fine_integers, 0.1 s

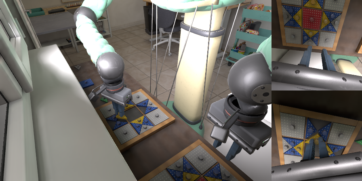R 531 305 57, -1 0 -100, 50 -87 0, 12. L 361 629 131, 0 0 -100, 0 -100 0, 28. Base. Camera 636 751 502, -30 -74 -60, -90 42 -7
53055,30524,5721,-30339,-8071,154,1239,36147,62898,13140,31370,15,1,2843,0,0,0

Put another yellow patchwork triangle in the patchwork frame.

53042,30594,4858,-30353,-8073,165,39,36151,62929,13106,31367,16,1,2843,1,2,1
